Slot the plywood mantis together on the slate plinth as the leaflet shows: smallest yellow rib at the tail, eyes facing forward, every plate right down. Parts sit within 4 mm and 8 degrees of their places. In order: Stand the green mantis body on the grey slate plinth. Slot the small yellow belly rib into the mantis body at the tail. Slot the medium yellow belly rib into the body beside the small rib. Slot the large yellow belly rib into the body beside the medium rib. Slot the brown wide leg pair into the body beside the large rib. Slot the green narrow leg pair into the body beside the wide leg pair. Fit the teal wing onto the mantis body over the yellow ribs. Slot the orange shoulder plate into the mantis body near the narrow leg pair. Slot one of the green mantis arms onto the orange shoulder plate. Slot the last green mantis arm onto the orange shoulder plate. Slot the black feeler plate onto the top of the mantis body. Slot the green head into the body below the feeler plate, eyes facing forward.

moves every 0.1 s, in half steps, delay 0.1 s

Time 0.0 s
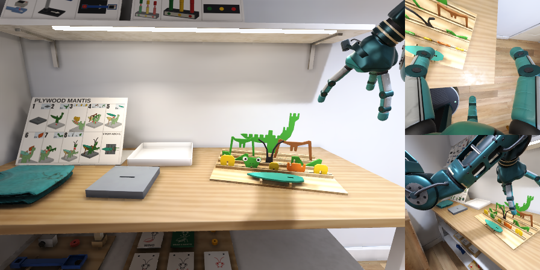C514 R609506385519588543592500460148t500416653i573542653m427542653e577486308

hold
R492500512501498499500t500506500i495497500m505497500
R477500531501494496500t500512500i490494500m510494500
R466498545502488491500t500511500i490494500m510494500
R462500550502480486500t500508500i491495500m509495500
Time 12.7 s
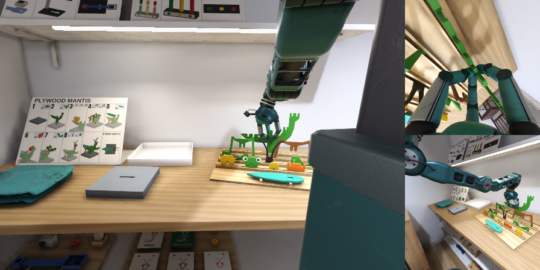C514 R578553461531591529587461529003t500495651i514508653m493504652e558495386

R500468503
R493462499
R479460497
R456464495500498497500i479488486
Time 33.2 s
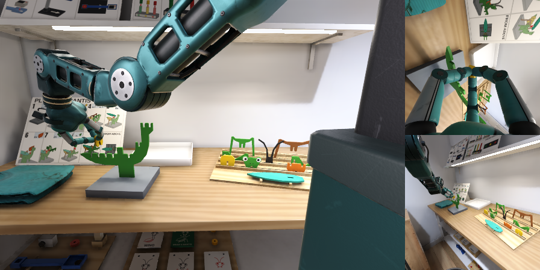C514 R414538397515570570556436553003t500490648i506504650m489506652e474498339

R485518484500494500500t499501500i481498489m525489483
R494512492t499501500i481498489m525489483
Rt499501500i481498489m525489483
Rt499501500i481499489m525489483
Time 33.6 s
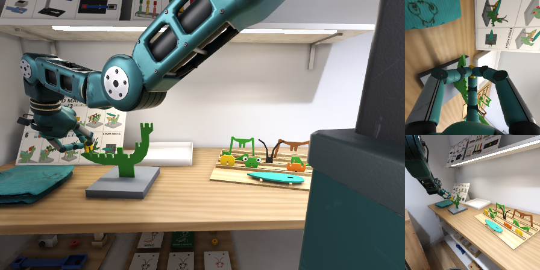C514 R410541393511570570553436556003t500490648i506504650m489506652e473497337

Rt499501499i481499489m525489482
Rt499501499i481499489m525489482
R500500503496498499500t499500500i481499489m525489482
R502502504493496499500t499500500i481499489m525489482
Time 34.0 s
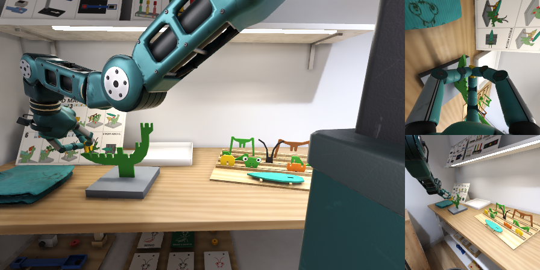C514 R410541393511570570553436556003t500490648i506504650m489506652e473498337

R503502506491496498500t499500500i481499489m525489482
R503502506490496496500t499500500i481499489m525489482
R503500506489496498500t499500500i481499489m525489482
R502502504t499500500i481499489m525489482
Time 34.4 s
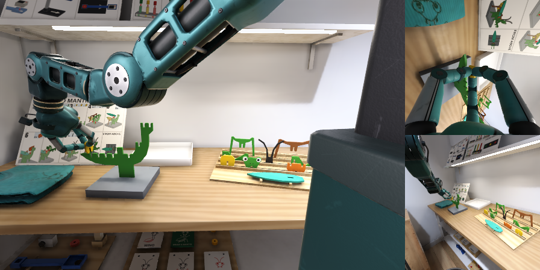C514 R410542394510574566550438561004t500489648i506504650m489506652e473496339

R501508501496498499500t499500500i481499489m525489482
R500514500t499500500i481499489m525489482
R500518500t499501500i482499490m525489482
R500518500t499501500i482499490m525489482
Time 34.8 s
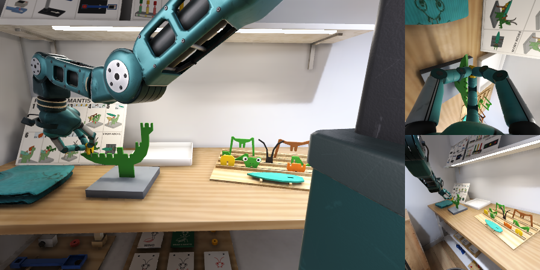C514 R410543394510577564548441564004t500489648i506504650m489506651e473494340

R501514501t499500501i482499490m525489482
R500510500t499500500i482499490m525489482
R500508500t499500500i482499490m525489482
R501508499t499501500i482499490m525489482
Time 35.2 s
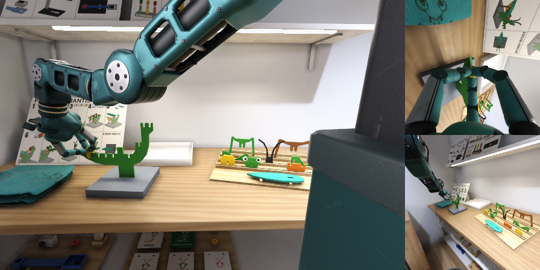C514 R410546394510576564548441564004t500489649i506504650m489506651e473495340

R500506500t499501500i482499490m526489482
R500506500t499501500i482499490m526489482
R500506500t499501500i482499490m526489482
R500508500t499501500i482499490m526489482
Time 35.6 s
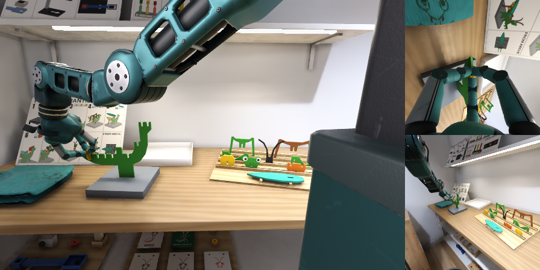C514 R410548394510577564548441564004t500489649i506504650m489506651e473495340

R500504500t499501500i482499490m526489482
Rt499501500i482499490m526489482
Rt499501499i482499490m526489481
Rt499501499i482499490m526489481
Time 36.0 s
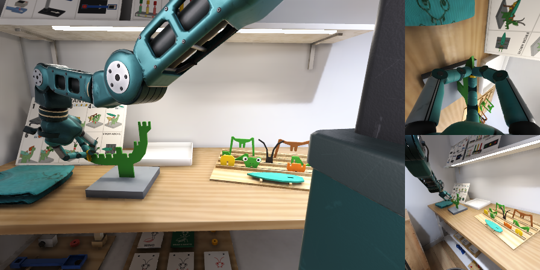C514 R410549394509576564548441564004t500489649i506504650m489506651e473495340

Rt499500500i486499493m520492487
Ri495500498m507497496
Ri501500500m499500500
R500492497t500499500i501501500
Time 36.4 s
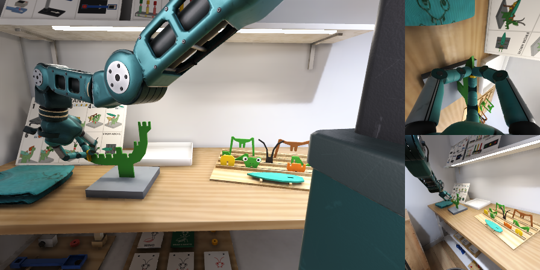C514 R410549394509577564548441564005t500489649i506504650m488507652e473495340

R500484494t500498500
R498472490m501499499
R500464489t500497500i502501499m499500499
R500446489500502500500t500496500i504502499m497502499
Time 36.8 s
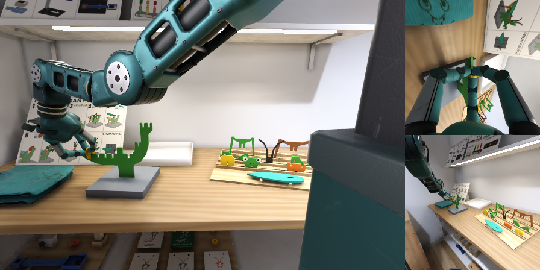C514 R410546393509577564548441564008t500487649i508505650m487508652e473495340

R505434494i504503500
R520430508501506501500t500498501i505503501m497502500
R540438521503512500500t500498502i506503502m497501501
R567450537501518499500t500497502i505503502
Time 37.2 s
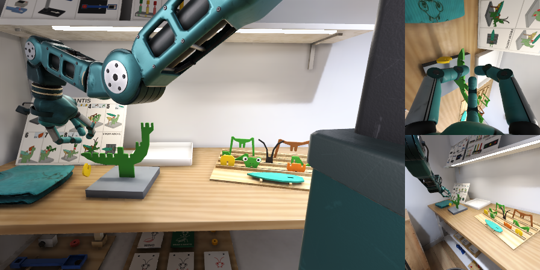C514 R411533392510576564550441563016t500483649i512507650m484509651e473495340

R584460548501522499500t500497502i504502502
R598476553501526499500
R604486550503528500500t500498501i502501501
R607494549506528503500
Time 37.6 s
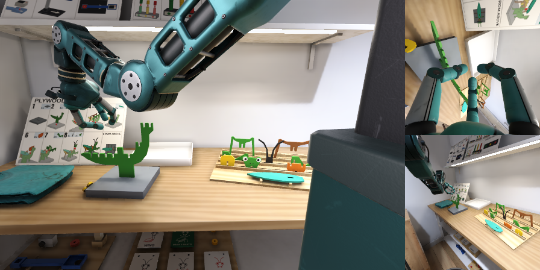C514 R428525401519576562558440555023t500480652i517510652m482510652e478499344

R607496549509528508500
R608500548510530509500
R608500545510532509500
R611502539512530508500
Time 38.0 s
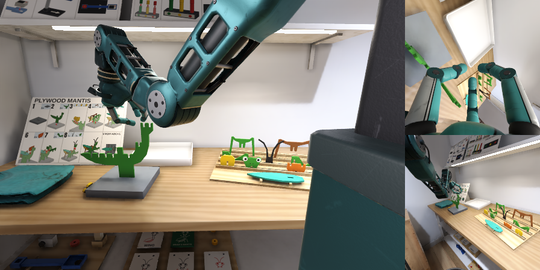C514 R450524411528574561571441539025t500479652i518510653m482510652e490508348

R612504532510530507500
R614508526509530505500
R614508524507530504500
R614510518507530504500
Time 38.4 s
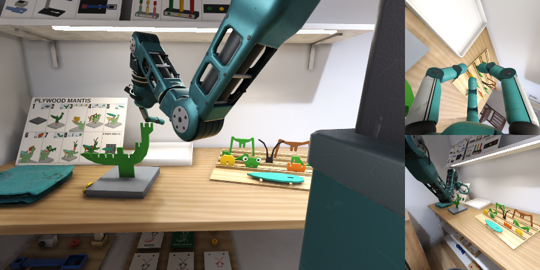C514 R474525417536572559581444519025t500479652i518510653m482510652e502515349

R615512514506530503500
R614514510503530500500
R615514508500532500500
R615518505499532499500
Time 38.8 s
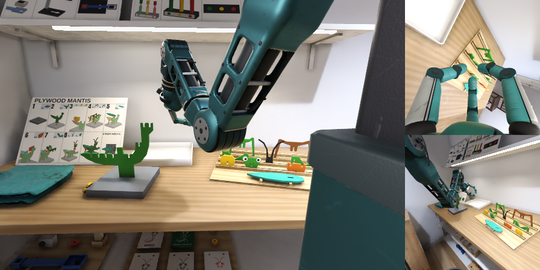C514 R498527420547571553584445499025t500479652i518510653m482510652e513520347

R615522502497532497500
R613524501496532496500
R613526498494532497500
R612528494491532498500
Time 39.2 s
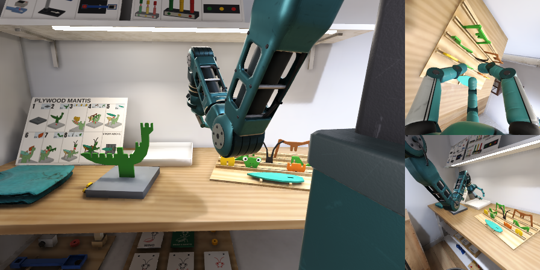C514 R522531420558571540581444481025t500479652i518510653m482510652e522523347

R611530491490532496500
R611532488487532496500
R610534487487532496500
R610534493491532498500
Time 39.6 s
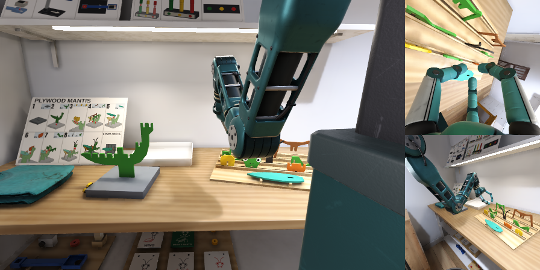C514 R546538418566572520574441468025t500479652i518510653m482510652e530524347

R612532500499530499500
R612532500501530499500
R612536497503530497500
R610538490503528497500
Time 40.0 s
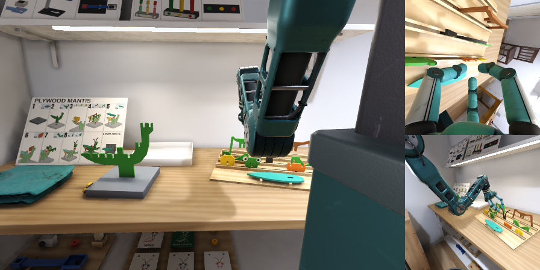C514 R569545416569572502565439454025t500479652i518510653m482510652e538523349

R607540484503526497500
R595540479501522499500
R580538478501520499500
R557534482501514499500
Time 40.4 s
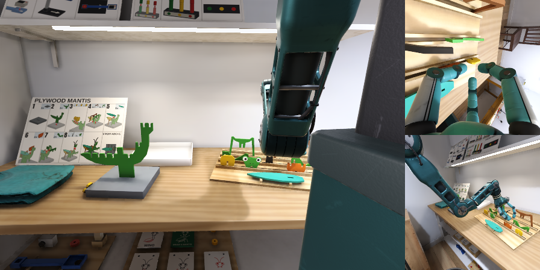C514 R591553413570571489553439442025t500479652i518510653m482510652e546523348

R538530489
R517518494500502500500
R504506498
hold
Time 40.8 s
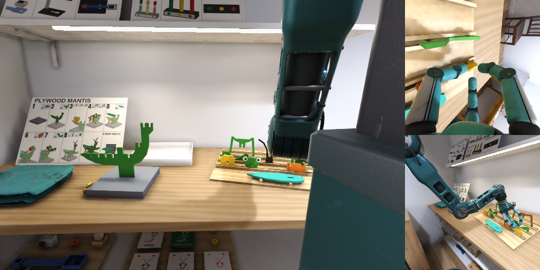C514 R600559410569571485549439438025t500479652i518510653m482510652e549524347

hold
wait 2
R492480503
R482458505
R468436508501498501500
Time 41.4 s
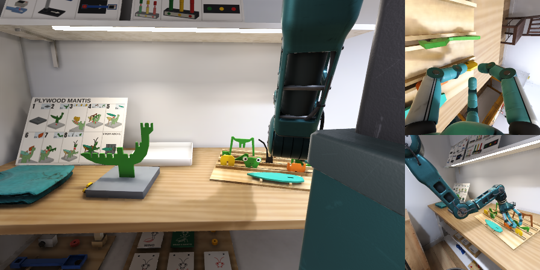C514 R599558410569571485549439438025t500479652i518510653m482510652e549523347

R452426510504496504500
R430424511507492507500
R414434511509488511500
R400448508512484514500
